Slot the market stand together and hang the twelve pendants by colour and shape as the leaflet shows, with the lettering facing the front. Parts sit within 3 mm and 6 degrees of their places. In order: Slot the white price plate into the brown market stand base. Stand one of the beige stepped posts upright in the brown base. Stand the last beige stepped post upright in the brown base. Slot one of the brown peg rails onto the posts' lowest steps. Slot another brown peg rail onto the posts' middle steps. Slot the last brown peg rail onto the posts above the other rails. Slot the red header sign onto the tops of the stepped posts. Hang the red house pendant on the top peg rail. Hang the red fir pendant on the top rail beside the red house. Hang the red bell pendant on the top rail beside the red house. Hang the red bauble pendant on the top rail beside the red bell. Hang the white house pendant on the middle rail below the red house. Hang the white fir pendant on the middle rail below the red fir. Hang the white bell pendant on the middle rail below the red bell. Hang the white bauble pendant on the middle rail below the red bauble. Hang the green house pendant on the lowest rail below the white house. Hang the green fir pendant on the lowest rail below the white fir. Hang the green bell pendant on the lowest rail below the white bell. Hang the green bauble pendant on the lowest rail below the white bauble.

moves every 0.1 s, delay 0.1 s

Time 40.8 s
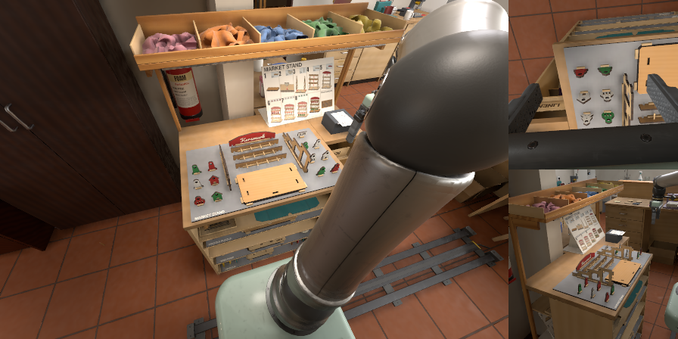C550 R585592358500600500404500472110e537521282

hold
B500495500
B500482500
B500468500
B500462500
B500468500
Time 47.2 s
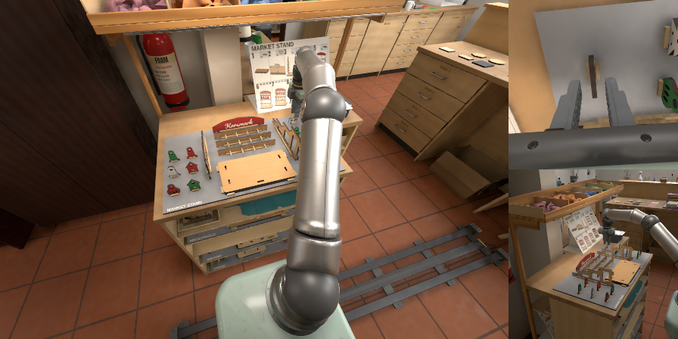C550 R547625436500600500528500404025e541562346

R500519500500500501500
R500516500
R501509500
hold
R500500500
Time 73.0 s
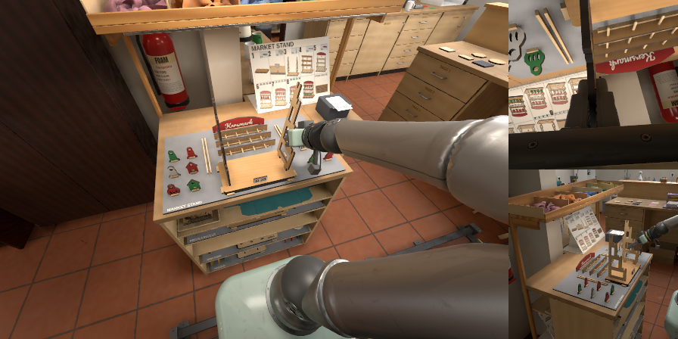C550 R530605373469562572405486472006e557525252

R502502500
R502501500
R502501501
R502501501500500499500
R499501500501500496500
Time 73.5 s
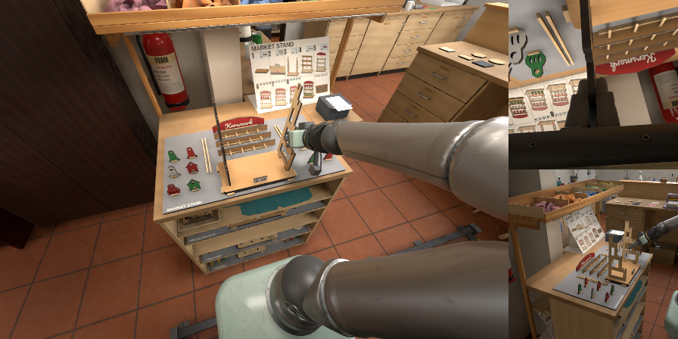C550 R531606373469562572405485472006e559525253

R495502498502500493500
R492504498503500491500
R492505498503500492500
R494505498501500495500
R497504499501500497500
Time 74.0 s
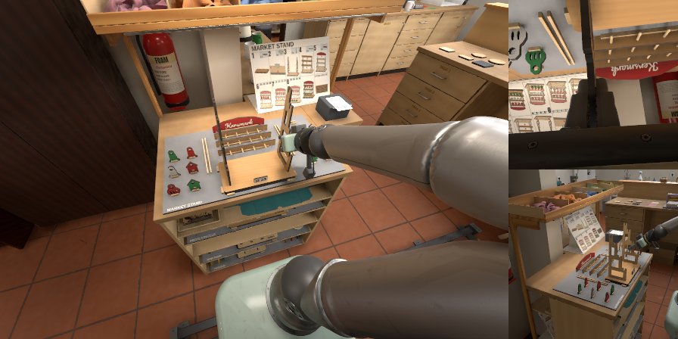C550 R527608372477563574404499472006e554524252

hold
hold
hold
R500500500500500500518
hold
hold
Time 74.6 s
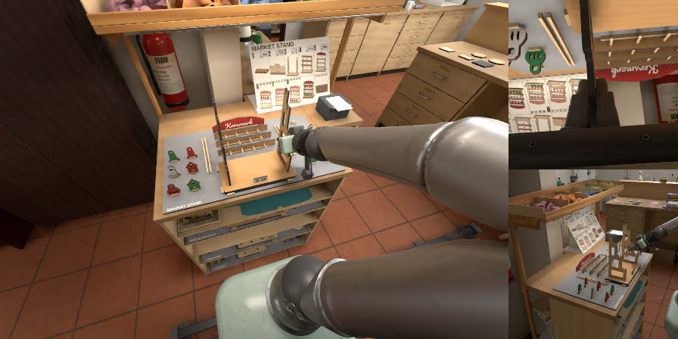C550 R527608372478563575404500472007e554524252

hold
hold
hold
R501496496497500499500
R502494492494500498500e467495490
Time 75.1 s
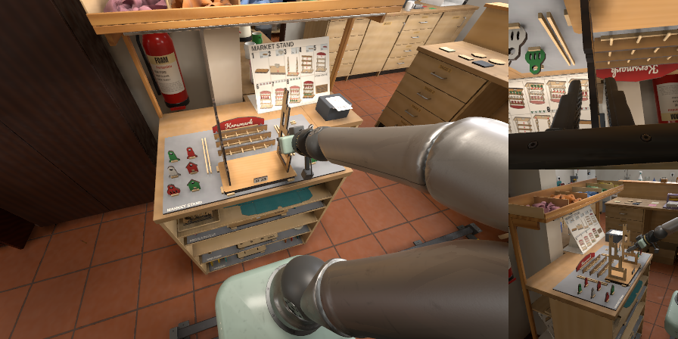C550 R527608372478563575404500472024e554524252

R502492490491500498500e468496490
R503491487488500498500
R504489484487500496500
R506487482485500495500
R506484482483500495500
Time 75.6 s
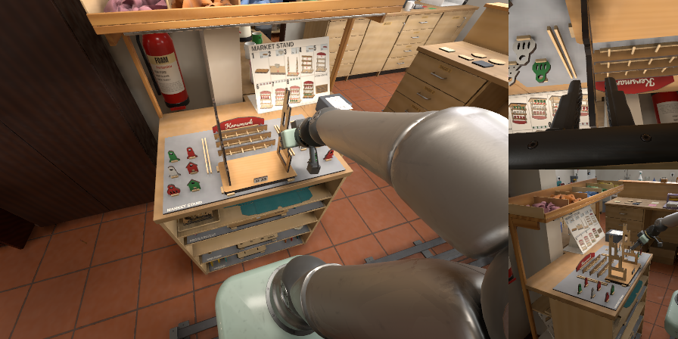C550 R529603366482576562404500472024e538522246

R505482483482500495500
R503481483482500495500
R494483485484496494500
R484486488487492494500
R473490490490488494500
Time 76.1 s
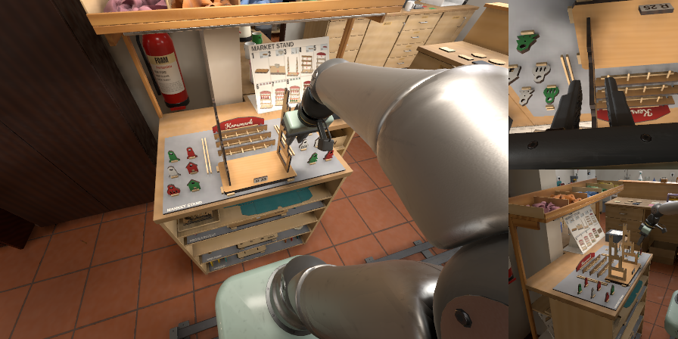C550 R530594356490593535405501470024e532522247

R464492492492485494500
R461493493493483495500
R462494493493483495500
R465495494494484495500
R468495497494484495500
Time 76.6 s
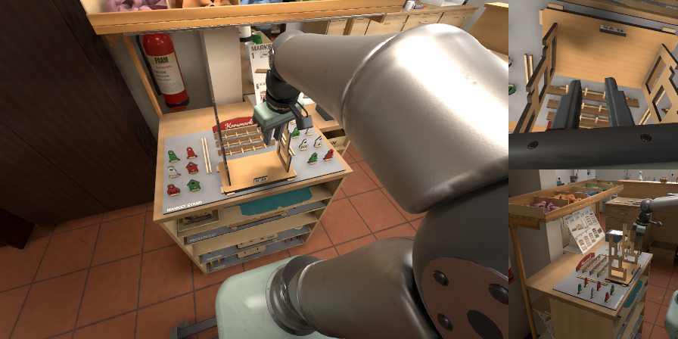C550 R512589351494598517417505444024e532521253

R475497502495483496500
R483500507496482498500
R490502510497482498500
R494504513498482498500
R496504514498482499500
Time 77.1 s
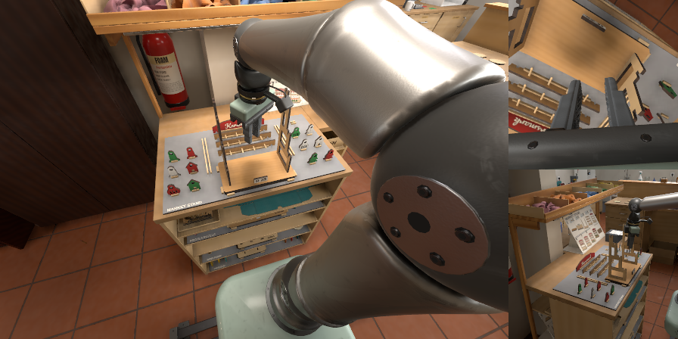C550 R499588353498600508440505420024e530520264

R496503515498482499500
R496504515498482499500
R496504514499482499500
R496504514499482499500
R496505515498482498500
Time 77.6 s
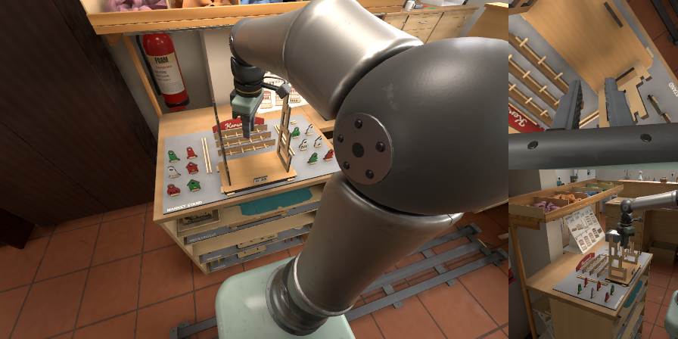C550 R497590361498600503472502404024e528520274

R495509519498482498500
R493514522499482499500
R492523527500482500500
R492530532500483500500
R493536534500484500500
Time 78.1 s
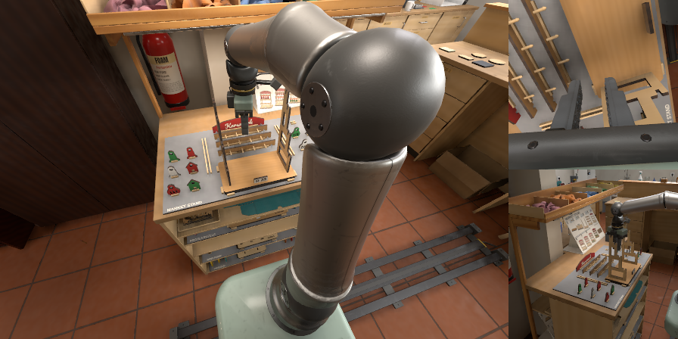C550 R494597372500600500507500400024e524522289

R495540532501486500500
R501542527501491500500
R506541521501496500500
R507533515
R505522508
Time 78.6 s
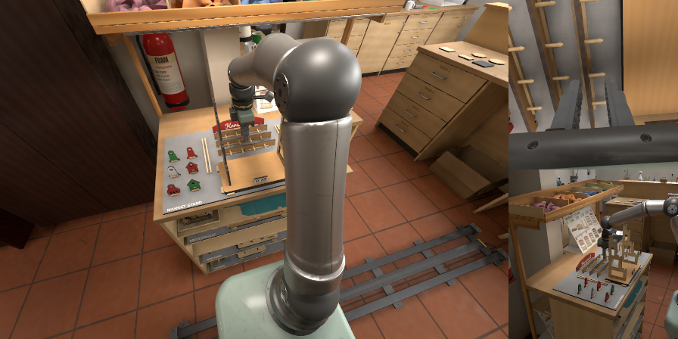C550 R493619388500600500528500404024e520530308

R503511503500500500500
hold
R500500501
R500500500
R500502500
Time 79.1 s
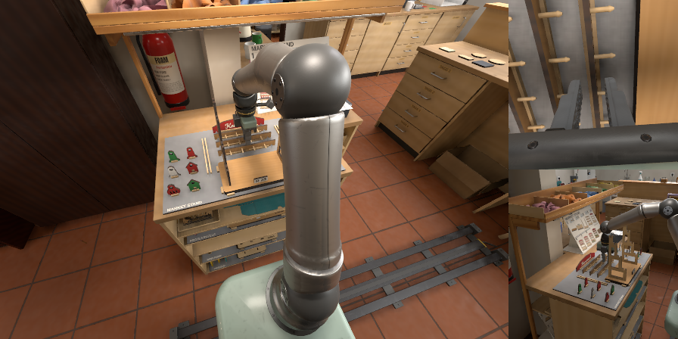C550 R494625391500600500528500404024e520531312

R500509500
R500518500
R499519500500499501500
R499516500
R500509500
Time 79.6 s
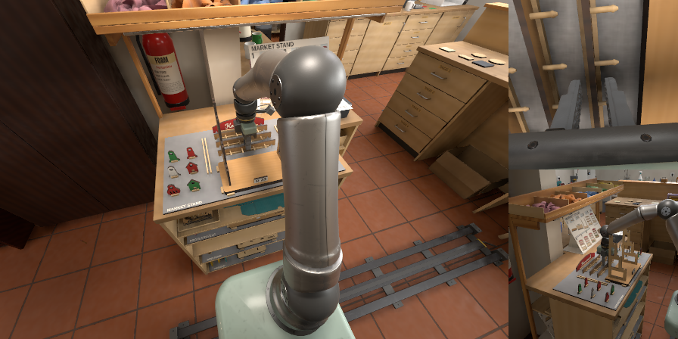C550 R494632391500600500529500404024e520533314

hold
hold
R500500500500500500476
hold
hold
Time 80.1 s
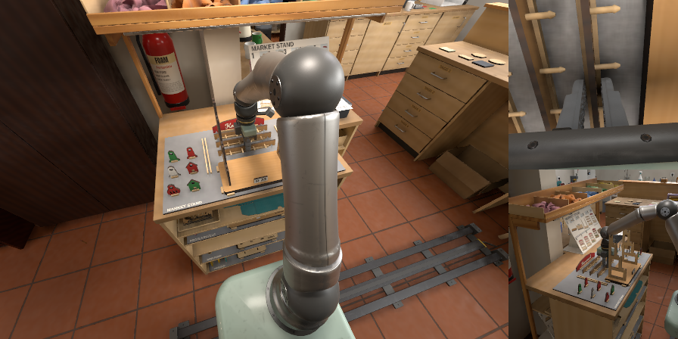C550 R494634391500600500529500404005e520533315

hold
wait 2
R500489500
R500475500501500500500
R499462498504500501500
R497454496507500502500
